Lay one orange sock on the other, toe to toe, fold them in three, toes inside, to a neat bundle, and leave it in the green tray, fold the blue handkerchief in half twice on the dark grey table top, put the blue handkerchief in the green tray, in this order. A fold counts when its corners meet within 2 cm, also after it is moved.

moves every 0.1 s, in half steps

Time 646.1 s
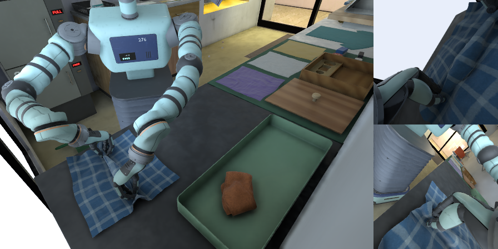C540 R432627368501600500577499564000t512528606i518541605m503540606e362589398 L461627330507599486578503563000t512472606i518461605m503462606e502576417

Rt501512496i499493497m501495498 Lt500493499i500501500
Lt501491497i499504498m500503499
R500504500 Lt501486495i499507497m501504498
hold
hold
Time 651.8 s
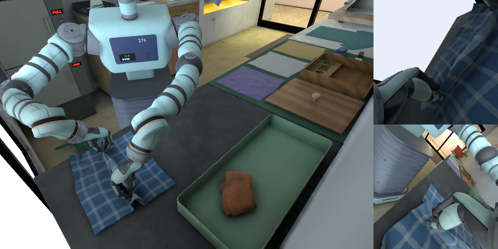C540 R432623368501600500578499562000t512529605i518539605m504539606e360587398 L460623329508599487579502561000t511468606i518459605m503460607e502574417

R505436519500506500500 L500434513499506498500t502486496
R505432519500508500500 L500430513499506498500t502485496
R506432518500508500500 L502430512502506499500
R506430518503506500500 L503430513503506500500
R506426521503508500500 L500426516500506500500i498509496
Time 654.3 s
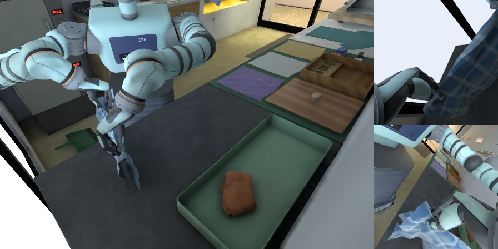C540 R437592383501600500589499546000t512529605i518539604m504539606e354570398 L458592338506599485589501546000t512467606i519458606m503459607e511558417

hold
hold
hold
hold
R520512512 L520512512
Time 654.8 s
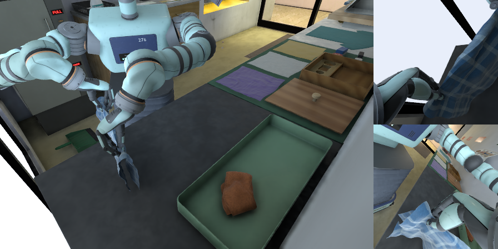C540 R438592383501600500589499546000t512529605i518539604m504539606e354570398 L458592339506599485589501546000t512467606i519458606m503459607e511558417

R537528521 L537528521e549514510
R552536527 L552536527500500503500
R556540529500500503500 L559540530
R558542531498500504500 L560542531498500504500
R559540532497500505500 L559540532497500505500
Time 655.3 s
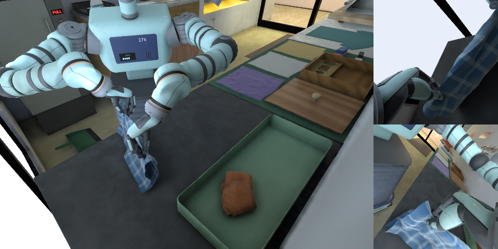C540 R452603390499600500589501546000t512529605i518539604m504539606e363575395 L472603346504599484589504546000t512467606i519458606m503459607e530563422

R560540534495500509500 L562540533496500508500
R560540534494500512500 L562540533494500512500
R560540534493500513500 L562540533492500516500
R560542534490500516500 L560542531492500516500
R558542531490500516500 L559544530492500516500e550546547
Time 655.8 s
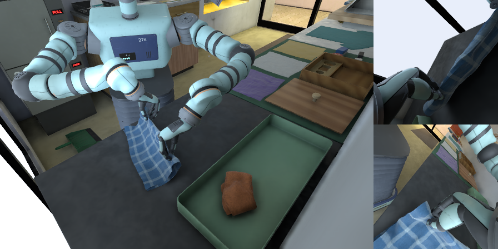C540 R467614398486599493588516545000t512529605i518539605m504539606e381578392 L488614354491597478587518545000t512467606i519458606m503459607e548574434

R555540531491500517500 L556542529491500517500
R552540530491500517500 L554540529491500517500
R548536528491500515500 L550538527492500516500
R543532525493500511500 L544532524494500512500
R535528521493500508500 L536526520495500509500
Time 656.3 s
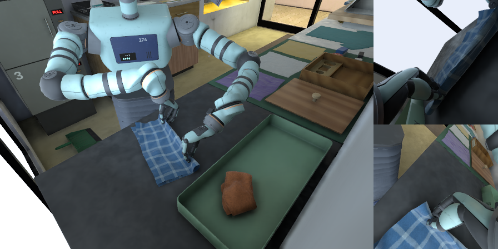C540 R480625405472595486584531543000t512529605i518539605m504539606e400578393 L501625361478593471584534543000t512467606i519458606m503459607e559586448

R518514514497500505500 L520516512
R505504506
L498498501500500500500
hold
Rt501510497m500496498
Rt501504498i499502500m499503499 Lt501494498i499502499m500498498
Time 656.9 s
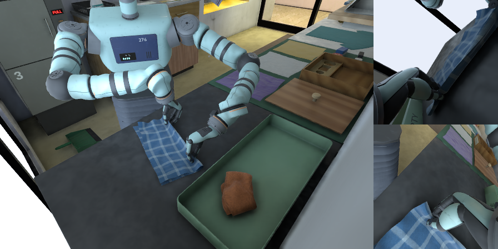C540 R482626406470594485584533543000t512529605i518539605m504539606e404578394 L503626361476592470583536543000t512467606i519458606m503459607e560589451

R498496501t501493500i500515502m499514501 L497496500t501509499i500488501m500486500
Rt501485500i500522502m500521500 Lt501518498i500482500m500476500
Rt500484500i500522500m500522499 Lt500521498i499480500m500482499
R497496502t500489500i499514499 Lt500520498i499485499m500487498
Ri499511499 Lt500517499
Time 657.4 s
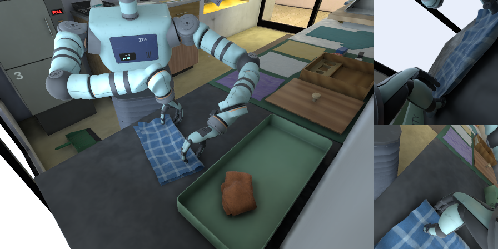C540 R482626406471594485584533543034t513515604i518560605m503563605e404578394 L503626361476592470583535543030t512481603i518438606m503437606e560588450

Ri500509500m501504500 Lt501514500
Lt501513500i500499500
Ri500507500m501503501 L500502503t501512501
Ri500507500m500502501
L500502503
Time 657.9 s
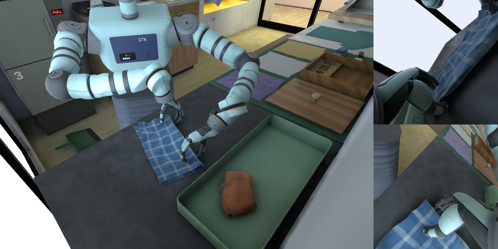C540 R482626406471594485584533543040t513513605i518565605m504566605e404578394 L503625361476592470583535543040t512487603i518434605m503434605e560588450

R501496502499500498500 L500498503t501509501
R505476503504500492500i500505501 L507480505505500493500t501509501
R508454504508502484500e486504498 L512458508509498485500t501508501
R502442493513514477500i500497501m500499500 L511440514513488484500t500498501
R493440478514528473500i500495500 L506438521517476492500t500493500
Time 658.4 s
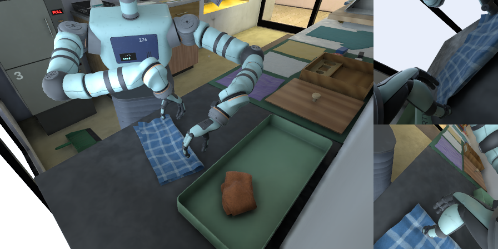C540 R484618406481598492589521541043t513513605i518570606m504567606e400578393 L506618363485596475584526548048t513495604i518434605m503434605e562579450

R479458458515542478500 L500456523517462505500t500492500
R467478442515552483500 L497476522515452516500
R463486435514556486500 L496486521513448520500e516462520
R465488436514556486500 L495488522515448522500
R464488439516558488500 L492488522515446522500
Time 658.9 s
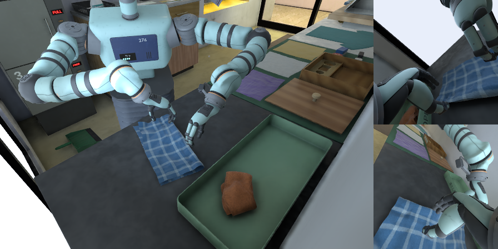C540 R477611391499599511600502496041t513513605i518566605m504566606e382580392 L505612369482597482552525582041t513488604i518434605m503434605e567566456

R468488441516558488500t500497500i500503500m500503500 L489488521513446523500t499503500i500496500m500497500
R474492444513556487500t500496500 L485490520513446523500m500496500
R478494446513556487500i500503500 L484492518515446522500
R483494450514558486500 L480492516515446522500
R487494452514558486500 L476494514513446523500
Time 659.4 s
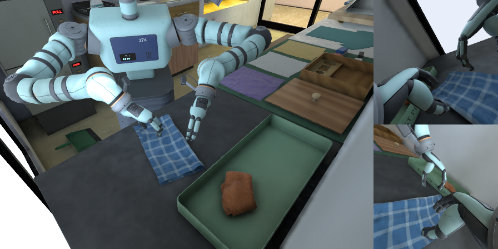C540 R471609375520596520583495444047t513509605i518569605m504569606e371580394 L501610374471594482500518598047t513490604i518431605m503430605e567567457

R491496453513558487500 L472494512512446521500
R494496457513556487500 L473496511513448520500
R495496465511546488500 L477496510511458517500
R496496475508534491500 L482496509507468512500
R498496488505518496500 L489496506503482508500
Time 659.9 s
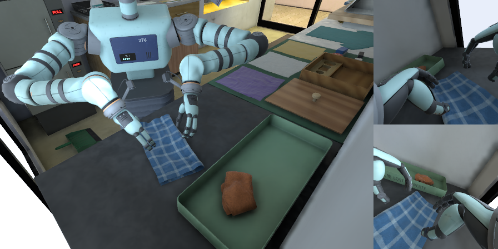C540 R470609364539590518548496412047t513509605i518569605m504569606e370581394 L495609376464590477456505590047t513491604i518430605m503430605e563569449

R500498497500506500500
hold
hold
R498496504
hold
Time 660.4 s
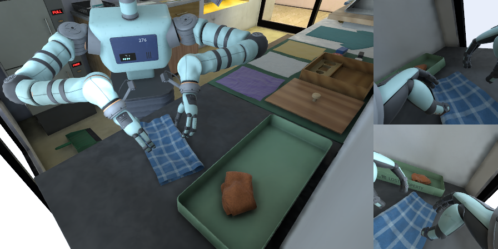C540 R470609363540590517546496411047t513509605i518569605m504569606e370581394 L495609376463590477454504589047t513491604i518430605m503430605e562569449

L496496501
hold
L497498500
hold
hold
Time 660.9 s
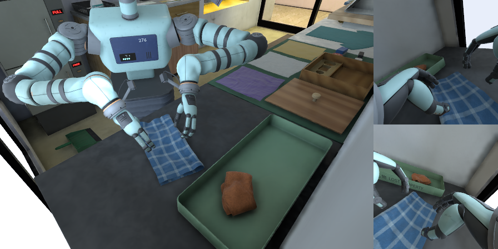C540 R470609363540590517546496411047t513509605i518569605m504569606e370581394 L494609376463590477454504589047t513491604i518430605m503430605e562569448

hold
R499514518499502498500 L496512514500502500500
R497532535498504497500 L492530522497504500500
R495542545495506497500 L490542526494504499500
R496548547495506497500 L488546530493506498500
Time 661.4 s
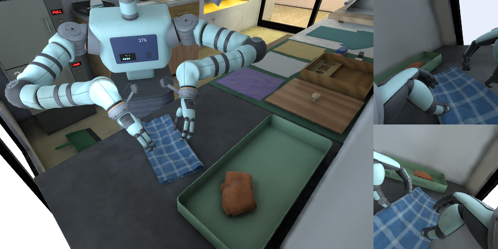C540 R470616370542590513543493410047t513509605i518569605m504569606e368586396 L493617380463590476457507590047t513491604i518430605m503430605e563574450

R498548540 L493546526
R500544528499502498500 L498544520497504500500
R502538516 L502538512
R505530509 L502530506
R504516505 L501516504
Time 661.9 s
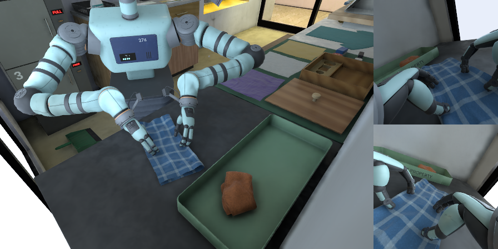C540 R470627376543589511541491409047t513509604i518569605m504569606e367596399 L492627383463589475459509591047t513490604i518430605m503430605e564582453

hold
hold
Lt498503500
R500504500t499503500i500497500m500497500 Lt499498500i500503500m500503500
Rt499505500i500495500m500495500 Lt499495500i500505500m500505500
Ri500495500 Li500505500
